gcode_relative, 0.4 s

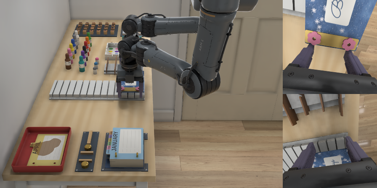R 289 -283 74, 0 3 -100, -100 -1 0, 76. L 287 -79 72, 0 -3 -100, -100 -1 0, 75. Base. Camera 232 1183 872, 1 -84 -54, -100 -1 1

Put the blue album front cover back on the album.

T1 G91 G1 X-0.3 Y67.4 Z2.1 A0.0 B0.0 C0.0 S75.4
T2 G91 G1 X-0.6 Y67.4 Z1.5
